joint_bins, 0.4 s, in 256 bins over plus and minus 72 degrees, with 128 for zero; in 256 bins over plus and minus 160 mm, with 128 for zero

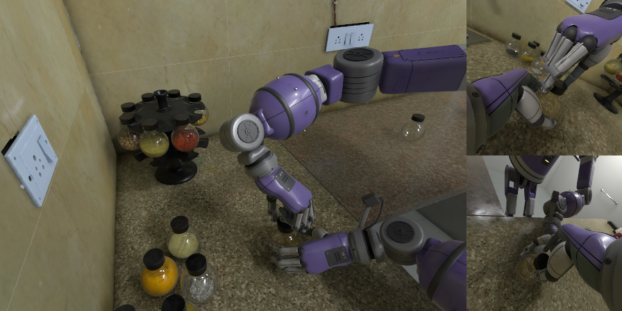R joints 108 40 -96 55 -55 95 63, 519 -257 100, 0 1 -100, -63 77 1, 31, tips 15 15 124, 15 78 125, 6 44 74, -10 40 66. L joints 73 -2 -88 76 -16 -50 148, 519 -258 42, 27 -82 -51, -95 -31 0, 63, tips 17 -9 124, 21 -86 125, 4 -87 125, -12 -81 122. Torso joints 441. Camera 743 65 534, -26 -78 -56, -94 34 -4

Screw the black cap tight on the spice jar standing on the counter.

132 110 118 115 111 151 74 80 128 128 128 128 128 128 128 128 128 128 128 128 128 128 128 128 128 128 128 128 127 129 128 127 128 127 128 128 128 128 128 128 128
